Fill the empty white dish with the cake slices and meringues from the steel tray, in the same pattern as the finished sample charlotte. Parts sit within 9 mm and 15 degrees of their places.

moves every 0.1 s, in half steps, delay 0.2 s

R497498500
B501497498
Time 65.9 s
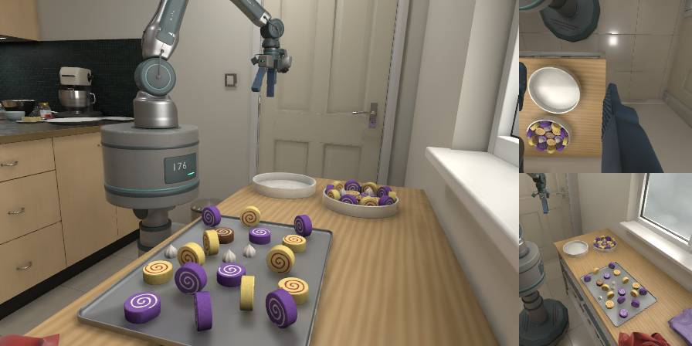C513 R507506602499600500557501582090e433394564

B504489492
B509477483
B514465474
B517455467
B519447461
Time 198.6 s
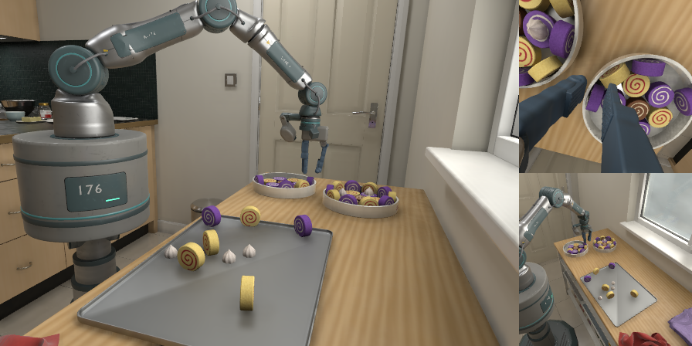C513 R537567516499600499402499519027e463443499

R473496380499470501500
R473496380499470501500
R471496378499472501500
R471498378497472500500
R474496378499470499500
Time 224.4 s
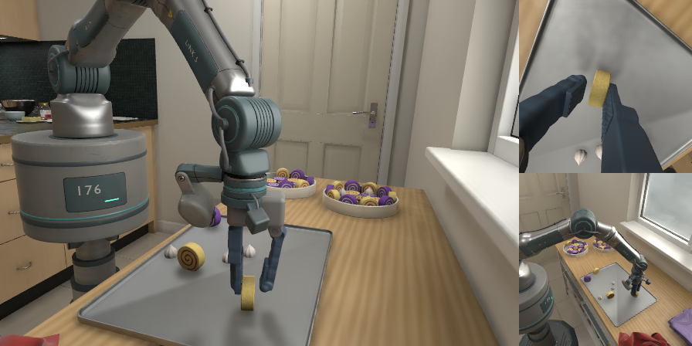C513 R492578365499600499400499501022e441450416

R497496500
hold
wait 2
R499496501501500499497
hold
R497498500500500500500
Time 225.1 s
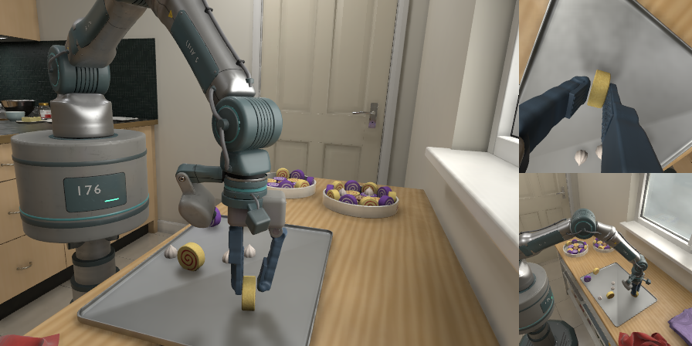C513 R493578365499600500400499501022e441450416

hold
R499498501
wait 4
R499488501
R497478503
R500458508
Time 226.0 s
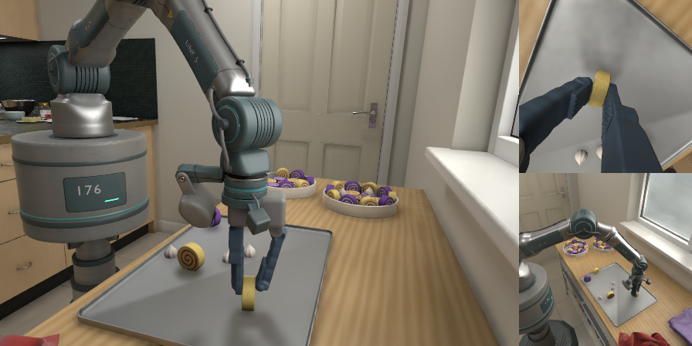C513 R493578365499600500400499501019e441450416

R503444520500498500500
R509432540
R513434564500496500500
R523450593501494501500
R531468616501494501500
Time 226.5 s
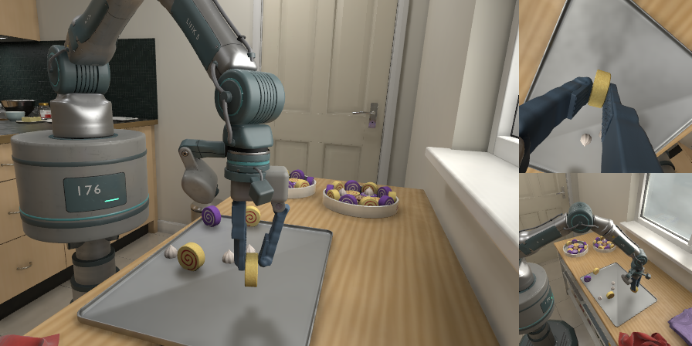C513 R494566371500600499400500500019e439439423

R534486627501494501500
R533492629500494500500
R531498627501494499500
R533496626501494499500
R533498626503492500500
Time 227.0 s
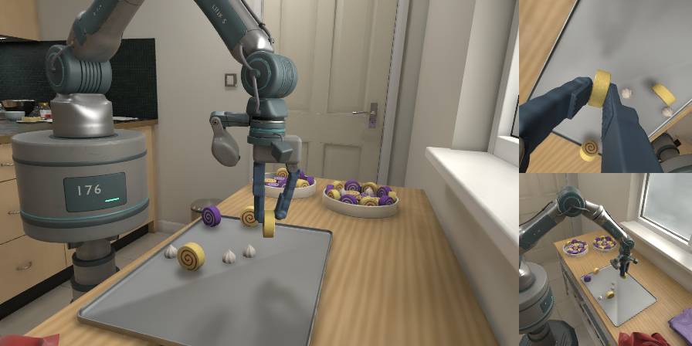C513 R502560401499600499400499494019e444429440

R533496629503492500500
R531498627501494499500
R531498627501494499500
R533496626501494499500
R533496626501494501500
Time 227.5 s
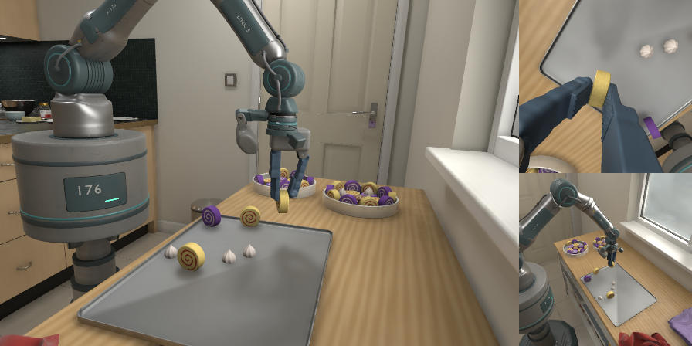C513 R511560434499600499401499489019e449426458

R531498627501492501500
R533498629501492499500
R534496627501494499500
R533496626501494499500
R531498627503494500500
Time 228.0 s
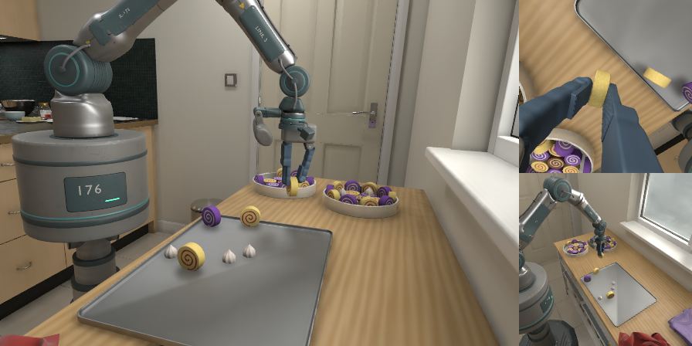C513 R519560467499600499402499482019e454427476

R531498627501494499500
R534496627501492499500
R533496626501492499500
R533496626503494500500
R533498626501494499500
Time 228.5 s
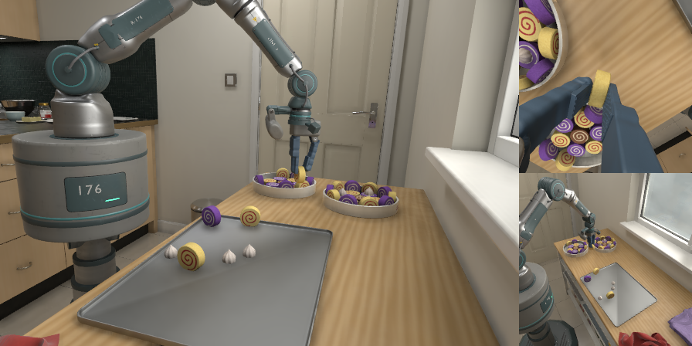C513 R528560500499600498403499476019e458433494

R534500627501494499500
R531502624501494499500
R527504609501494499500
R520502588501494499500
R514500562
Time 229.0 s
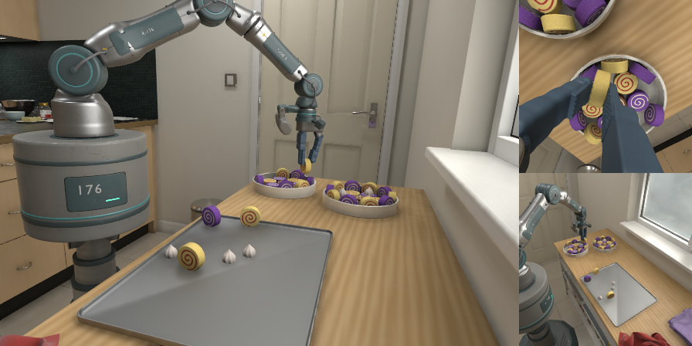C513 R537561532499600498404498471019e461445510

R509500540
R503500520
R499498507501498499500
hold
hold
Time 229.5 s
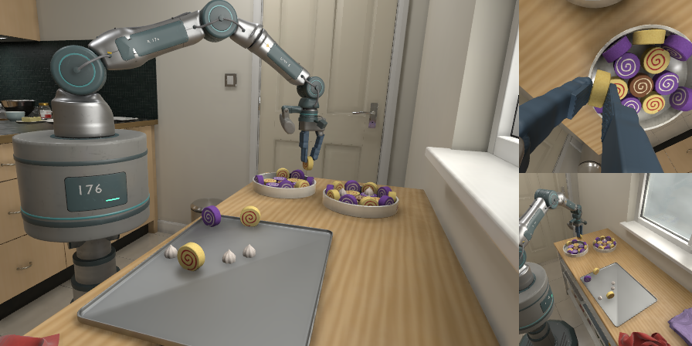C513 R540562544499600499405499469019e462450515

hold
R500518497500502500500
R503538494
R501554496500502500500
R500554500
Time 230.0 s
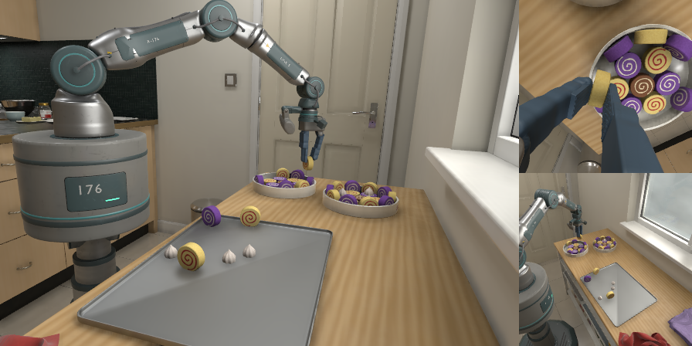C513 R540564544499600499405499469019e463453515

R497542503
R496526501
R497514500
R497510500
R497506500
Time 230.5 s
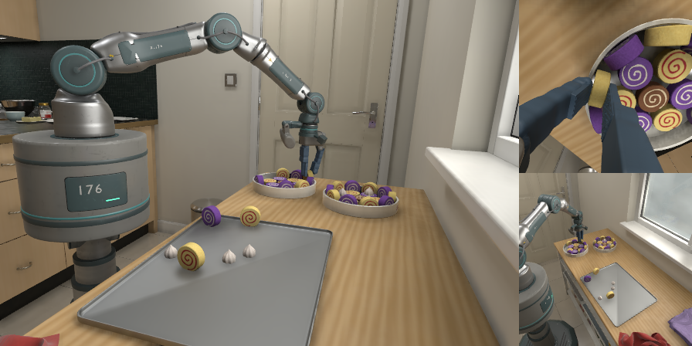C513 R541575544499600499405499470019e466459516

R497502500
R497500500
R497498500500500500507
hold
R497498500
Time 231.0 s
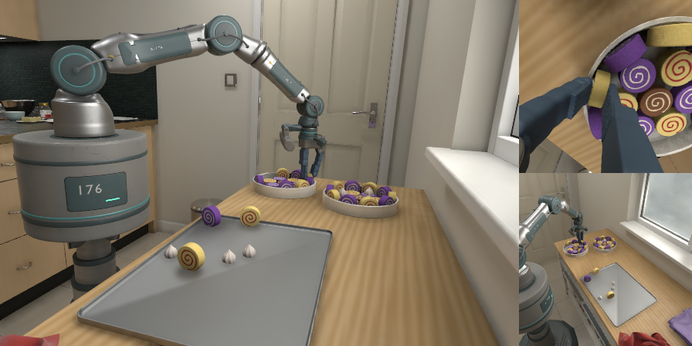C513 R541577544499600499405499470019e466460516

hold
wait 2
R494494500
R493488499
R494468500
R496450499
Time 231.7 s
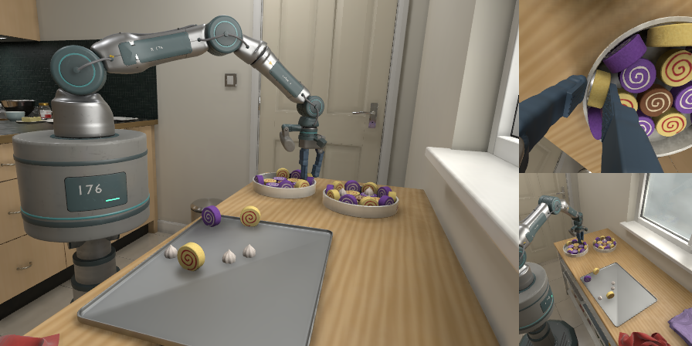C513 R540577544499600499405499470026e466459516

R493450493500504500500
R489464483500508500500
R479478462500516500500
R469484441500526500500
R453492411500540500500
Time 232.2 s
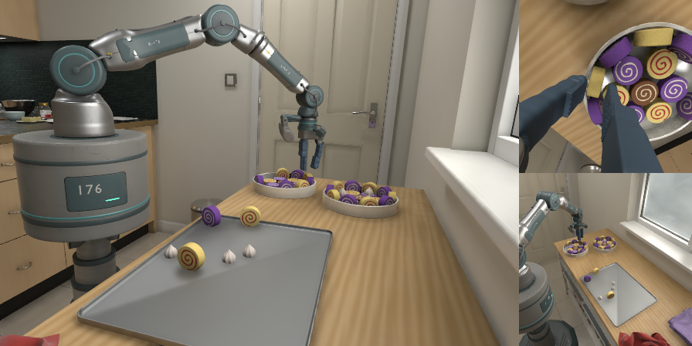C513 R539568541499600499404499474026e463450513

R442496391500550500504
R436496380500554500500
R435496379499554501500
R435498379499556501500
R438498379499556501500
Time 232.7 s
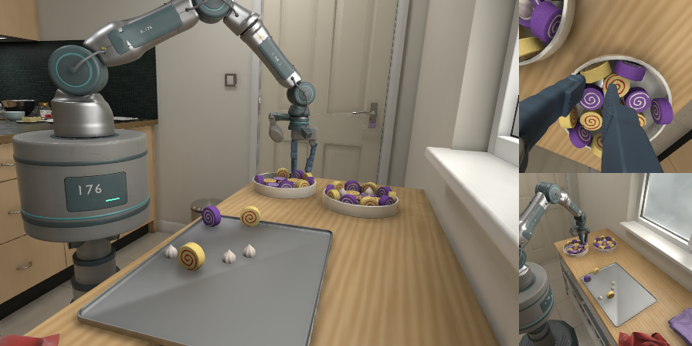C513 R527567515500600500401500513030e458435499

R438498379499556501500
R436498380499554501500
R435498379499554501500
R436496377497554500500
R438496379497554500500
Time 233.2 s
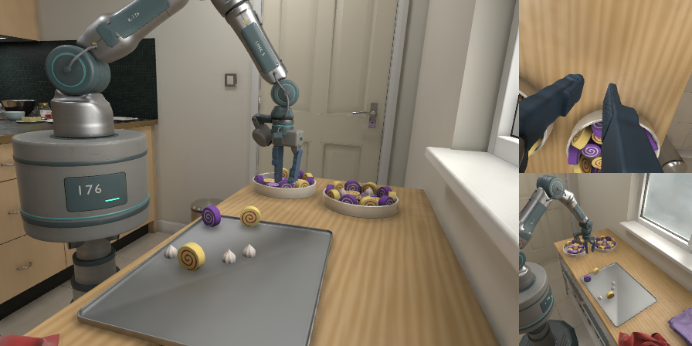C513 R511567484499600500419499559030e453425481

R436498380499554501500
R438498379499556501500
R436498377499556501500
R436496377497554500500
R438498379497554500500
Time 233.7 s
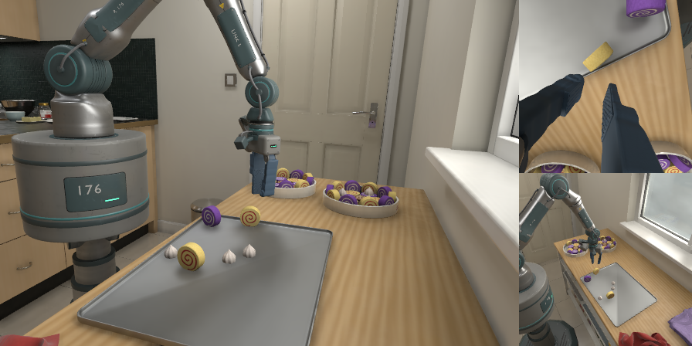C513 R495567452499600501457499590030e446420462

R438498379499554501500
R436498377499554501500
R436498377497554500500
R439500380497554500500
R445500394499548501500
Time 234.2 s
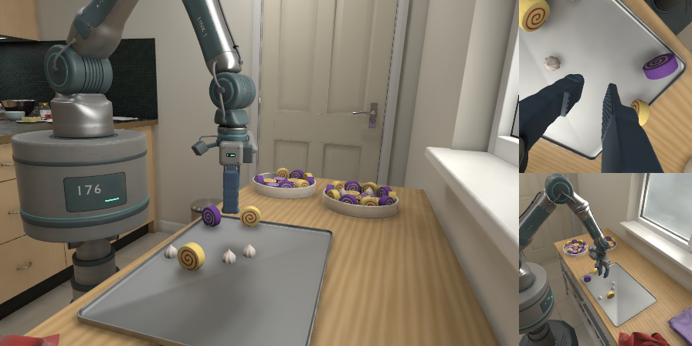C513 R479567421499600501505499600030e436420443

R455500412499538501500
R469498438497526500500
R480498460497518500500
R490498482
hold
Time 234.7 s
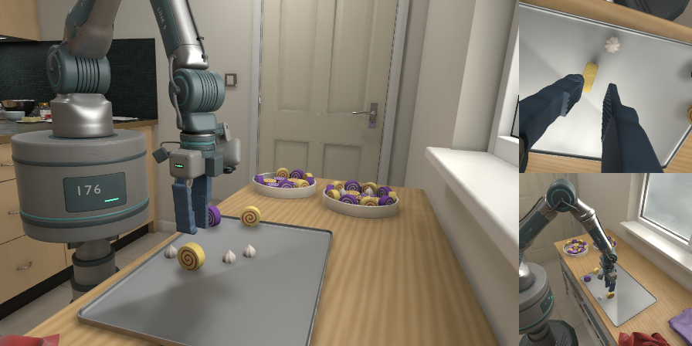C513 R468567398500600501539499592030e430422432

hold
hold
hold
hold
hold
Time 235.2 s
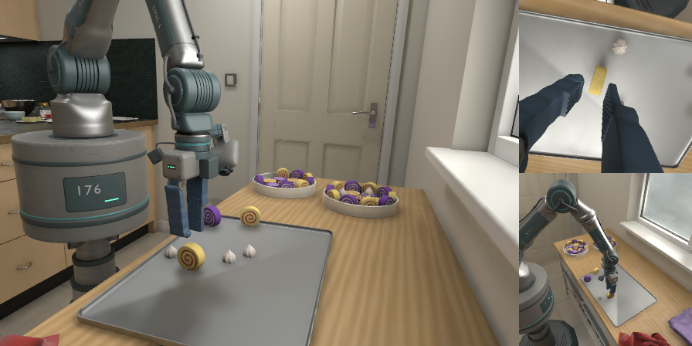C513 R468567397499600500541500591030e430422431

hold
R501510501
R503522500
R501532499500502500500
R501534499
R499530499
R497522497
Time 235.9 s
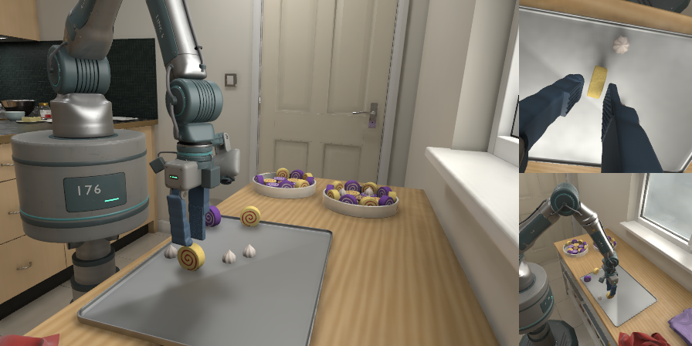C513 R468573396499600500542500591030e433426429

R494514494
R494508494500500500491
hold
hold
R497498500
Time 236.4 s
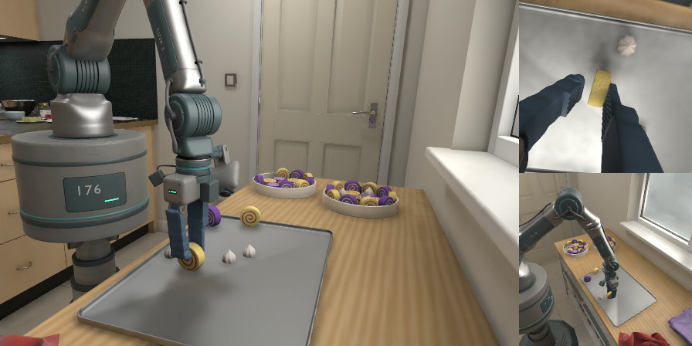C513 R468578395499600501542500591021e434429427

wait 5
R499498501500500500497
hold
hold
hold
hold
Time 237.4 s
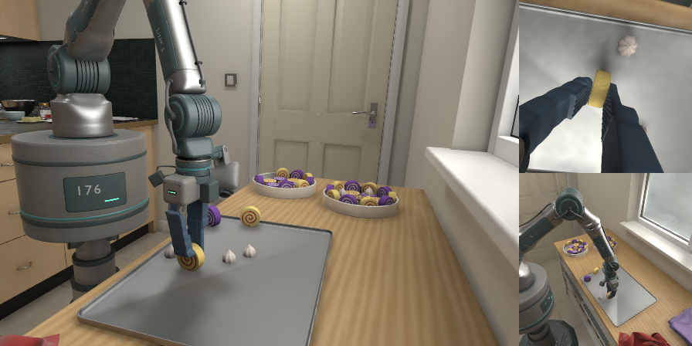C513 R468578395499600501542500591019e434429427

hold
R497488500
R499476501
R500458508
R504444518
R510436541500502500500
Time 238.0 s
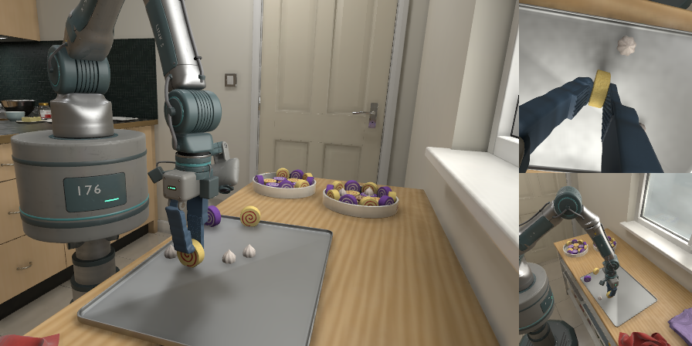C513 R468574396499600500542500591018e433426428

R519436564
R528450593500504500500
R538468614500506500500
R541486626
R540494627503504500500
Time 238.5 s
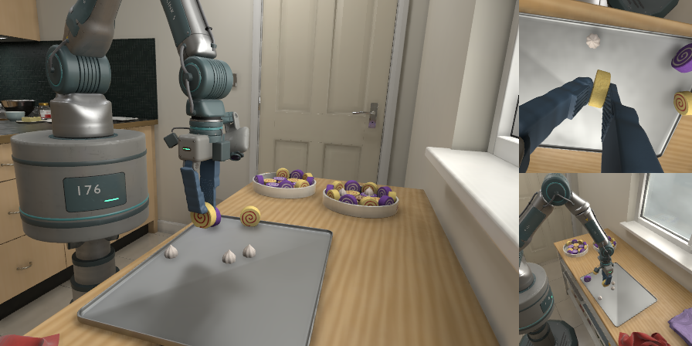C513 R474560414499600500545501589019e431415444

R538498629503506500500
R540498627501506499500
R540500627501506499500
R541498629501506499500
R541498629501506499500
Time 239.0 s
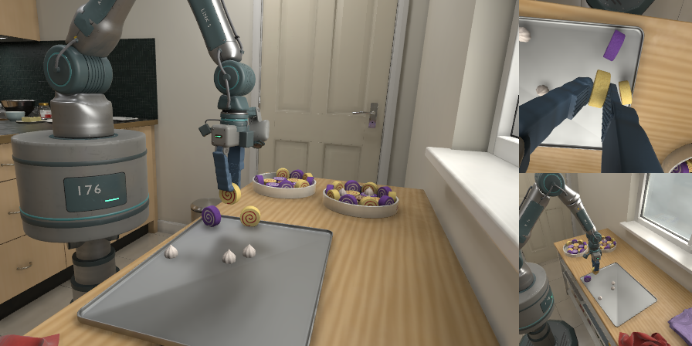C513 R484560447499600499549501587019e438413462

R541498629501506499500
R540500627503506500500
R540500627503506500500
R540498627
R541498629503504497500
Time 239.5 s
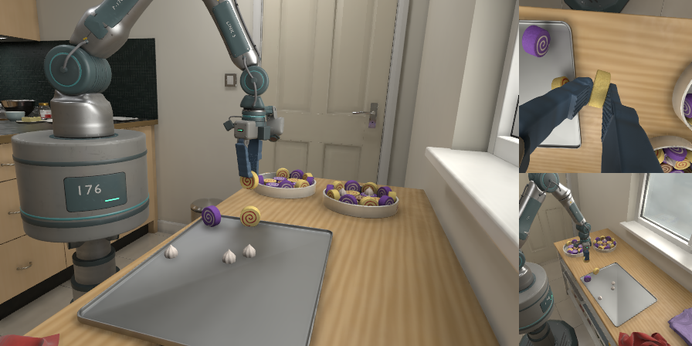C513 R495560480498600499554502584019e443415481

R541500629503506497500
R541504626501506499500
R534506610503506500500
R528504590
R519502564
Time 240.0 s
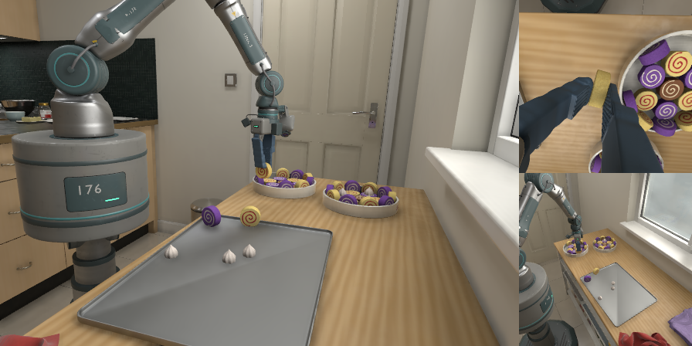C513 R505561511499600499557502582018e447421499

R511500542501502499500
R504500521
hold
hold
hold
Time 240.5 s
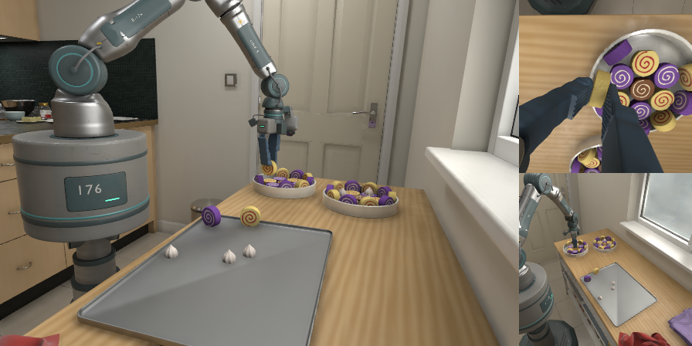C513 R508562521499600499559501581018e449424504

hold
R501516499500502500500
R504538496
R503554494500502500500
R500554497
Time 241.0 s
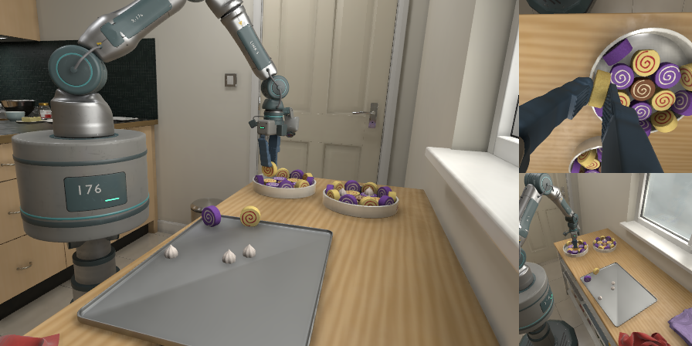C513 R509565521499600500559501580018e451427504

R497540500
R496526501
R499514501
R497510500
R497506500
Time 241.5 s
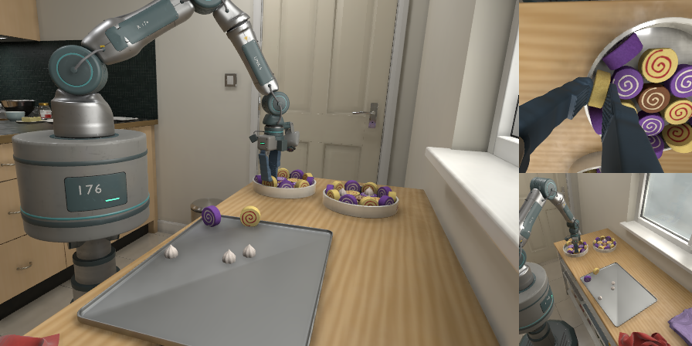C513 R509576520499600500560501580018e456433505

R497502500
R499500501
R499498501500500500508
R497498500
hold
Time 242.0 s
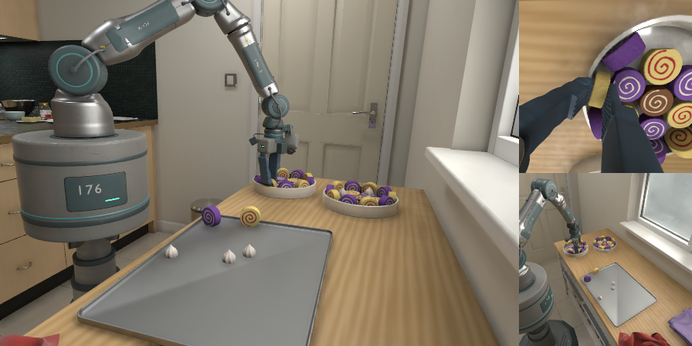C513 R509577521499600500560501580021e456434505

hold
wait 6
R499494501
R500488503
R499468504
R496450501
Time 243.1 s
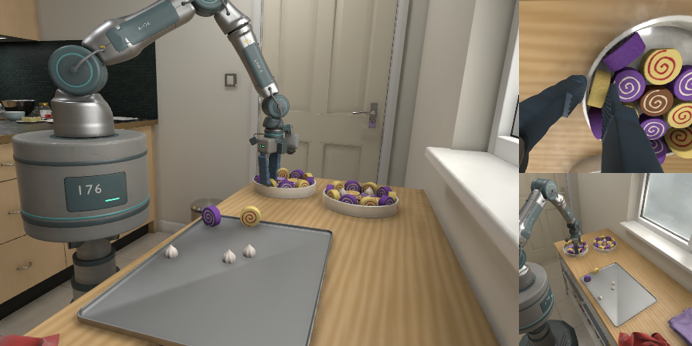C513 R509576521499600500560501580026e456434505

R493452493
R490466484
R480480469
R469486449500502500500
R453494425
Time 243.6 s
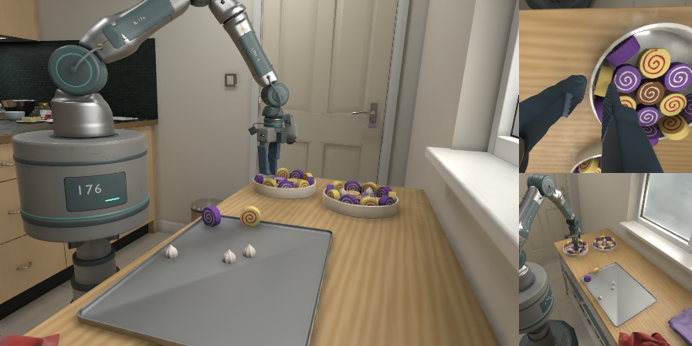C513 R507567518499600500560501580026e451427502

R445496408500502500504
R439498400
R439498397
R439498397497502500500
R439498397
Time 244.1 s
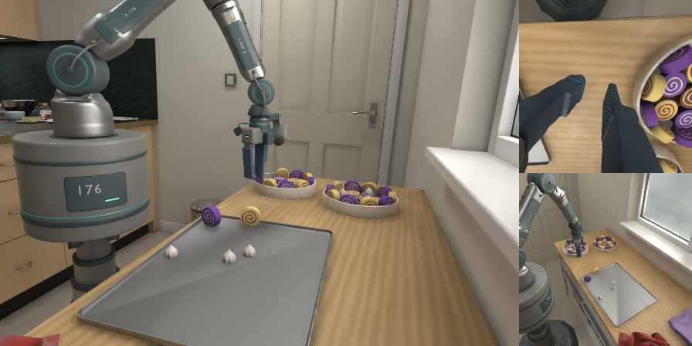C513 R494567494499600501561500579030e447419489

R440496398499502501500
R439498397
R439498397
R439500400497502500500
R449498412
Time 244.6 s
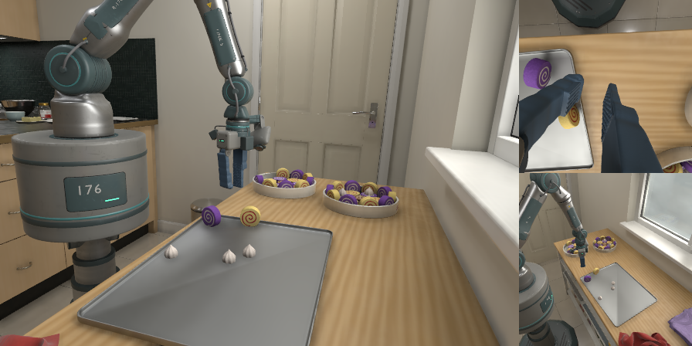C513 R479567468499600501562500579030e442415472

R456498428
R469500449499502501500
R479500468
R490498484
hold
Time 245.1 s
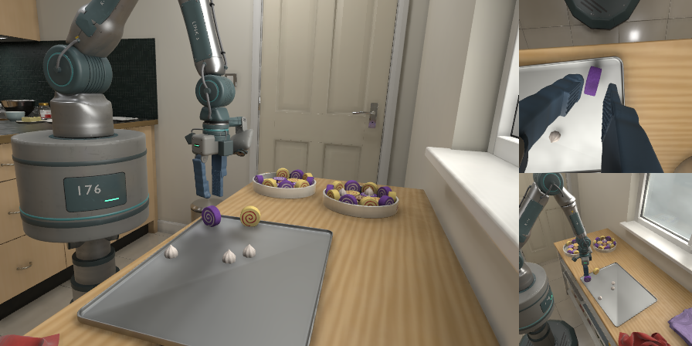C513 R470567451499600501563500577030e437413461

hold
R497498500
R497500500
R499510499500498500500
R501522499
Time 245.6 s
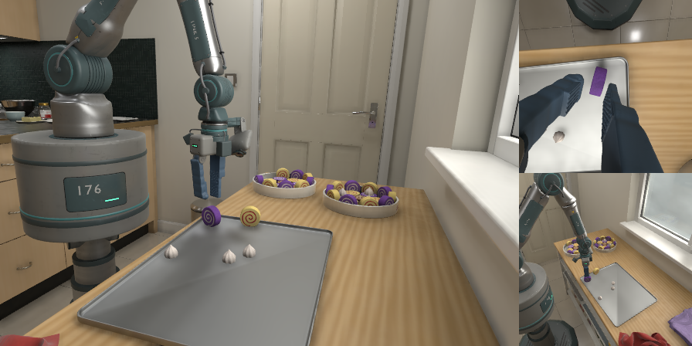C513 R470567450499600500563501577030e437413461

R504532499500496500500
R504534499
R500530497
R496524496
R493514496
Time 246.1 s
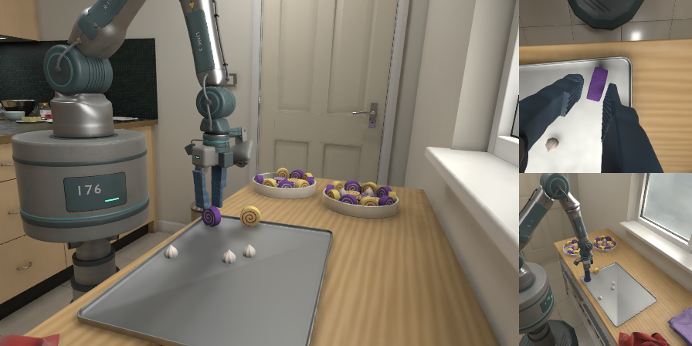C513 R471575450499600500562501579030e444419459

R493508496499498499491
R494502497
hold
hold
R497498500
